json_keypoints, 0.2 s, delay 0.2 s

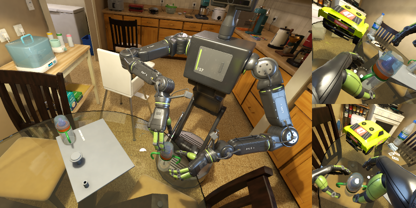R 503 19 193, -6 31 -95, 98 18 0, 79, tips 14 -1 124, 24 93 126, 6 93 126, -10 40 63, -22 40 56. L 495 79 77, 23 -88 -42, -97 -25 0, 83, tips 15 2 124, 21 -96 125, 4 -95 126, -12 -96 122, -28 -94 107. Base. Camera 855 182 693, -65 -42 -64, -60 80 8
{"right": {"points": [509.8, -18.0, 307.4, 454.4, 10.1, 193.4, 551.9, 27.8, 193.4], "thumb": [14.4, -0.7, 124.3], "index": [23.6, 93.4, 125.7], "middle": [6.2, 93.4, 125.6], "ring": [-10.0, 40.4, 63.0], "little": [-21.8, 39.7, 56.1]}, "left": {"points": [467.9, 183.6, 128.2, 445.7, 65.7, 77.1, 544.9, 91.4, 77.4], "thumb": [14.9, 2.0, 124.2], "index": [21.4, -95.7, 124.8], "middle": [4.2, -95.4, 125.6], "ring": [-12.4, -95.8, 122.0], "little": [-27.7, -94.2, 107.3]}, "base": [0.0, 0.0, 0.000]}

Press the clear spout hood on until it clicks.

{"right": {"points": [462.9, -59.9, 348.9, 407.8, -31.9, 235.0, 504.3, -14.2, 234.9], "thumb": [14.9, -0.2, 124.3], "index": [23.6, 94.0, 125.6], "middle": [6.3, 93.7, 125.5], "ring": [-10.0, 40.4, 66.0], "little": [-21.5, 39.6, 58.1]}, "left": {"points": [454.9, 235.0, 168.8, 432.3, 116.9, 117.7, 532.0, 142.5, 118.2], "thumb": [14.7, 2.8, 124.3], "index": [21.4, -95.2, 125.3], "middle": [4.2, -95.4, 125.5], "ring": [-12.4, -96.5, 121.9], "little": [-28.0, -96.4, 106.0]}}
